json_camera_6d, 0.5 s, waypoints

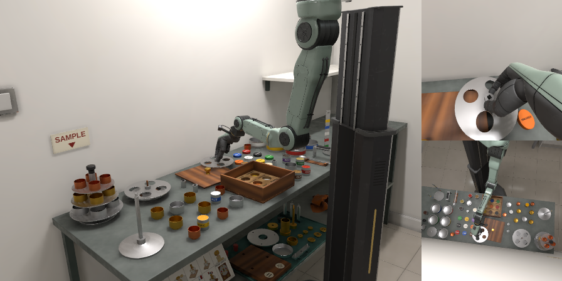R 37 90 1843, -33 92 20, -19 -27 94, 9, tips 20 37 149, 21 77 150, 8 54 76, -14 51 67. Camera 657, -4 -96 -28
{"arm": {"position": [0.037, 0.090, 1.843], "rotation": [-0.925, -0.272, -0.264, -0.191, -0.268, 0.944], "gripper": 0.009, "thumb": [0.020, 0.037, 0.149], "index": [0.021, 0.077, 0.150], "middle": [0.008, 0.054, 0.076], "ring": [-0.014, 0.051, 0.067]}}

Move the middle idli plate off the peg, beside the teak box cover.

{"arm": {"position": [0.038, 0.092, 1.844], "rotation": [-0.926, -0.272, -0.263, -0.189, -0.271, 0.944], "gripper": 0.000, "thumb": [0.021, 0.049, 0.146], "index": [0.023, 0.066, 0.147], "middle": [0.008, 0.054, 0.076], "ring": [-0.014, 0.051, 0.067]}}
